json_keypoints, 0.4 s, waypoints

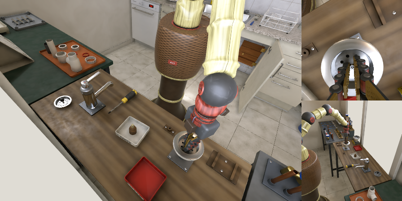R 723 233 110, 0 0 -100, 65 76 0, 7. Base. Camera 1030 178 621, -64 -23 -73, -40 91 6
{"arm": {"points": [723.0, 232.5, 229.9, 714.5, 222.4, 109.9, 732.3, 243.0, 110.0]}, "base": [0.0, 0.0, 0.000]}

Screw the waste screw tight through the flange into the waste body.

{"arm": {"points": [722.8, 232.0, 227.9, 713.4, 233.5, 107.9, 733.4, 232.0, 108.0]}, "base": [-0.1, -0.1, 0.000]}
